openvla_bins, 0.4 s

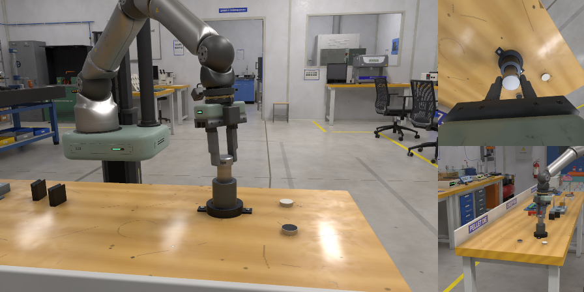R 11 27 762, 8 99 15, 76 -15 64, 39. Base. Camera 315, -1 -98 -21

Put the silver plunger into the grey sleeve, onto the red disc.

128 136 130 128 128 128 67 128 128 128
